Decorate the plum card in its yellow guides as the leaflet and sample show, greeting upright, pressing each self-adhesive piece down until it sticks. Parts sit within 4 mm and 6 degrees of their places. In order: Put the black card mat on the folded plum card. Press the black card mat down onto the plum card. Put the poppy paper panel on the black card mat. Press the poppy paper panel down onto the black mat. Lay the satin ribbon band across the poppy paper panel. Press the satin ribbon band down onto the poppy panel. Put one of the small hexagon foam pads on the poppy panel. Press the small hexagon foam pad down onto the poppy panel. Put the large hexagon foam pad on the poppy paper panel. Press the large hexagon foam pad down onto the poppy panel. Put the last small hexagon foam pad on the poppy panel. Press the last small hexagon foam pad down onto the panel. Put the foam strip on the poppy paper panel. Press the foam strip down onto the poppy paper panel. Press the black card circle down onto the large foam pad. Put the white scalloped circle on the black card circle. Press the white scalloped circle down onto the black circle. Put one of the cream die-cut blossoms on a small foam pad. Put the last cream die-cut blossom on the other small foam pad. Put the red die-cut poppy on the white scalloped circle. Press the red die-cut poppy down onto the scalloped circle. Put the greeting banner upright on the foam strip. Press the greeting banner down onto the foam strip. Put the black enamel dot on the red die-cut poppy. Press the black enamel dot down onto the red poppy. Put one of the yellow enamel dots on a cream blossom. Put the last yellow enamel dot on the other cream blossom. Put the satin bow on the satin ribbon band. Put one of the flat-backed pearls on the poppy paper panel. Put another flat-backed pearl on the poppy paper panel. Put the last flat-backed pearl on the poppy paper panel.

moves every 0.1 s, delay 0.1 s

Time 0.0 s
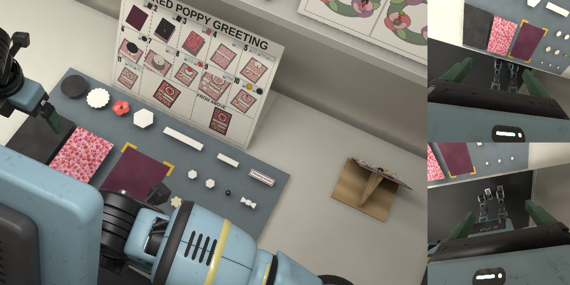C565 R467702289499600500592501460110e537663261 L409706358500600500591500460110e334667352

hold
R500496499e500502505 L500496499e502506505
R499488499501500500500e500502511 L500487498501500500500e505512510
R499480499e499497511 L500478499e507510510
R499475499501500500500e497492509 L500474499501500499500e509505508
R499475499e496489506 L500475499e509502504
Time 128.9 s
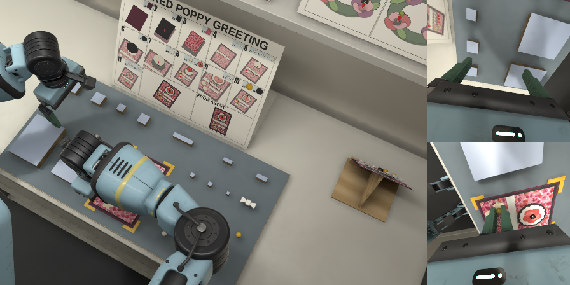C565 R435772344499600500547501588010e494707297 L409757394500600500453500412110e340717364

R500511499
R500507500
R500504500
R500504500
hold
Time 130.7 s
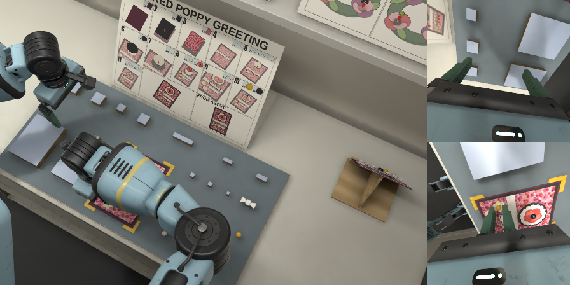C565 R436771343499600500547500588016e495706297 L409757394500600500453500412110e340717364

R546493484
R547498483
R546500484
R545500484499500500500e530494471
R546500484e528492470
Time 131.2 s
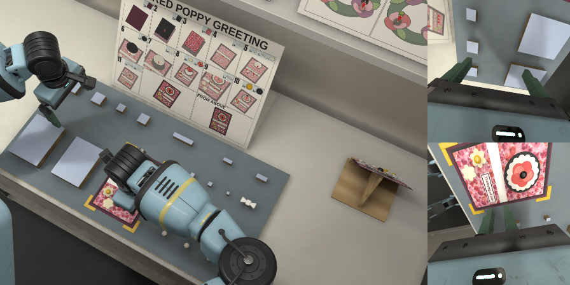C565 R460769335499600500547500588021e513704284 L409757394500600500453500412110e340717364

R547501484
R546500485
R546500484
R546500484
R546500484
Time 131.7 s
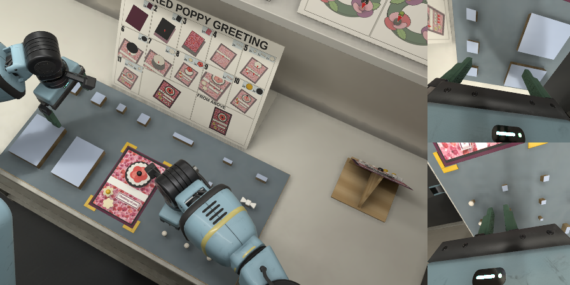C565 R485769327499600500547500588021e526701266 L409757394500600500453500412110e340717364

R546500484e514493469
R546500484
R546499485
R543500485
R527500490
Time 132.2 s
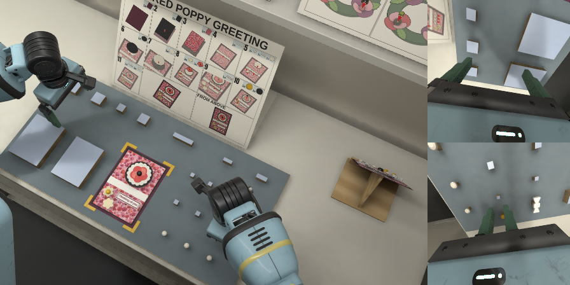C565 R510769318499600500547500588021e534699249 L409757394500600500453500412110e340717364

hold
hold
hold
hold
hold
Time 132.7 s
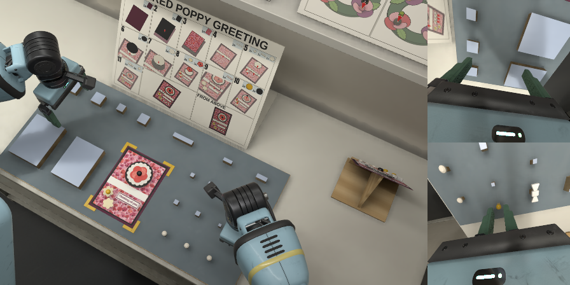C565 R514769316499600500547500588021e535699245 L409757394500600500453500412110e340717364

R500506500
R499512500
R499511500
R500505501
R500502500
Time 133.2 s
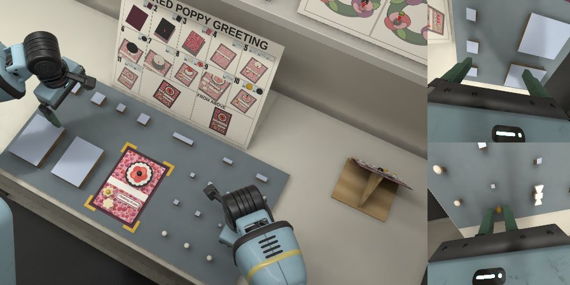C565 R514772316500600500547500588021e535700245 L409757394500600500453500412110e340717364

hold
hold
R501500500500500500487
hold
R500500500
hold
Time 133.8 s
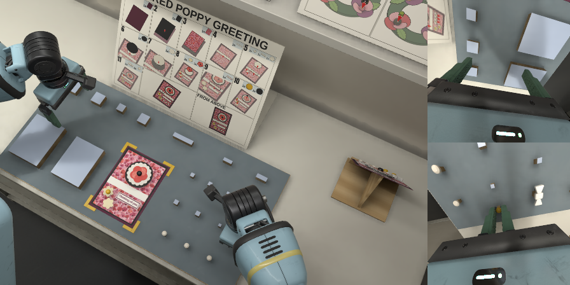C565 R514773316500600500547500588011e535700245 L409757394500600500453500412110e340717364

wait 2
R500499500
R500493500
R497487501
R481489505e498494510
R463495509e494497521
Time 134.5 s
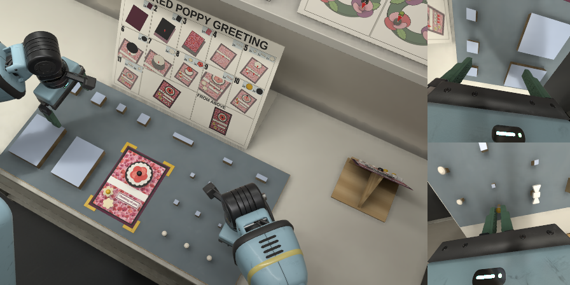C565 R513769317500600500548500588010e535699245 L409757394500600500453500412110e340717364

R455499512
R454501512
R455501512
R455499512
R454500512e485502532
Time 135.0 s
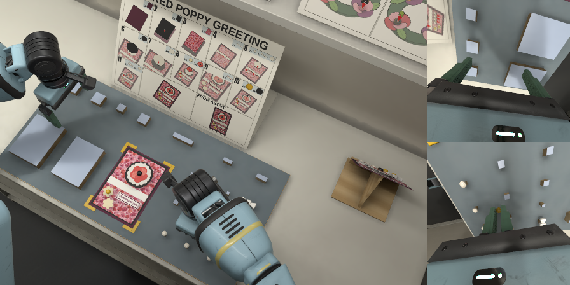C565 R489769323500600500547500588010e530700258 L409757394500600500453500412110e340717364

R454500512
R454500512
R455500511
R455500511
R454500512e473502531
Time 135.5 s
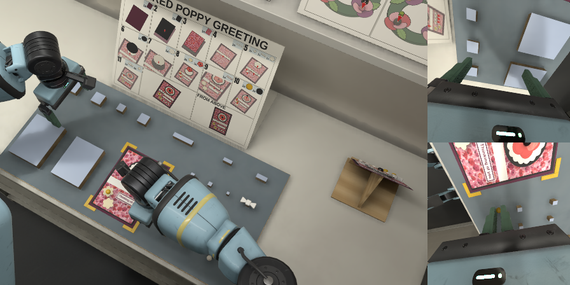C565 R465769329500600500547500588010e520703275 L409757394500600500453500412110e340717364

R454500512
R455501512
R454506511
R457508511
R473506507
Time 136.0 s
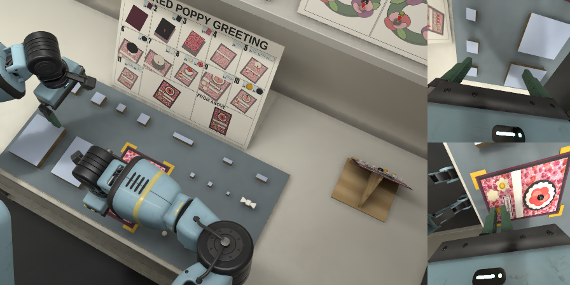C565 R440770335499600499547501588010e504705291 L409757394500600500453500412110e340716364

hold
hold
hold
hold
hold
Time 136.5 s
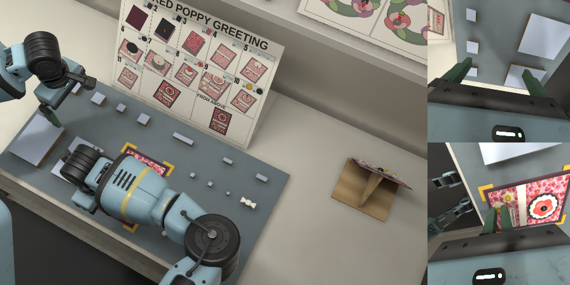C565 R436771337499600499547501588010e498707294 L409757394500600500453500412110e340716364

R500506500
R500511500
R500511500
R500508501
R500505500
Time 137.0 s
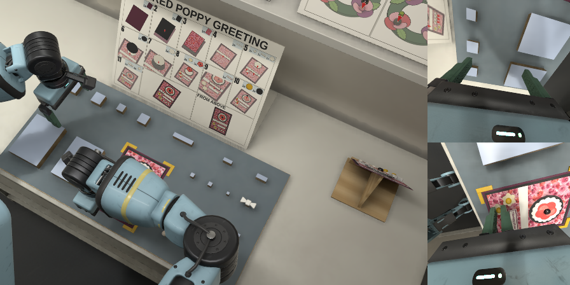C565 R436775337499600499547501588010e498709294 L409757394500600500453500412110e340716364

hold
hold
hold
R500502500
R500501500500500500506
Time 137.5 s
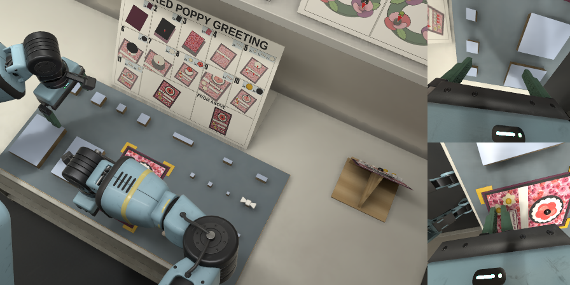C565 R436775337499600500547501588010e498709294 L409757394500600500453500412110e340717364

hold
hold
hold
hold
hold
R500498500
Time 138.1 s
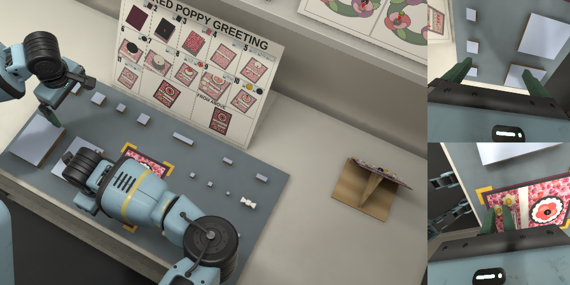C565 R436775337499600500547501588016e498709294 L409757394500600500453500412110e340716364

R500492500e501492502
R503486500
R521486500
R540489500500500500507
R549494499
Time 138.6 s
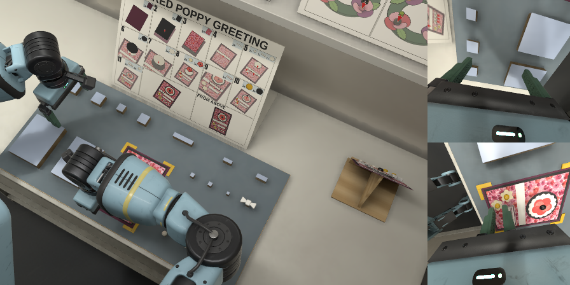C565 R439771337500600500547500588016e501706293 L409757394500600500453500412110e340717364

R550498499
R548500499
R548500500e523493477
R549500500
R550500499
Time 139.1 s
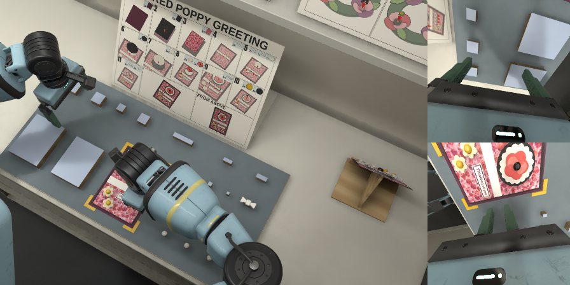C565 R465769336499600500547500588023e516703280 L409757394500600500453500412110e340717364

R549500499
R549500499
R549500500
R550500500
R549499499e509494485
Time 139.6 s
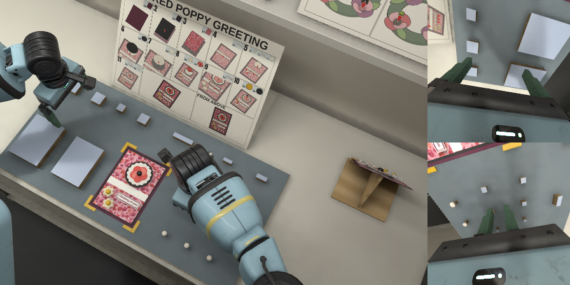C565 R492769336499600500547500588023e525701268 L409757394500600500453500412110e340717364

R549499499
R549498500
R545499499
R528498499
R511499500
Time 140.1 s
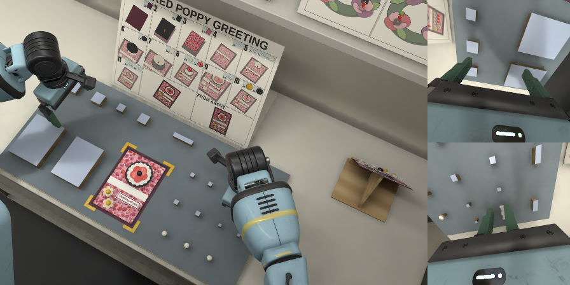C565 R518768336499600500547500588023e529700261 L409757394500600500453500412110e340716364

hold
hold
hold
hold
R499507500
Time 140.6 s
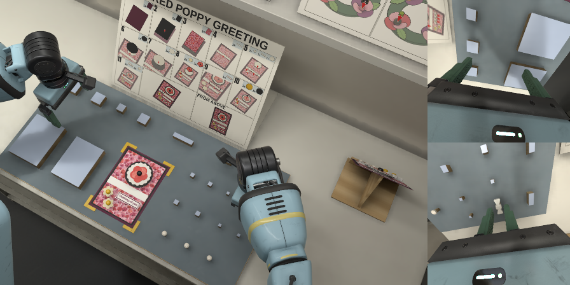C565 R521768336499600500547500588023e529700261 L409757394500600500453500412110e340716364

R499512500
R500511500
R500506500
hold
hold
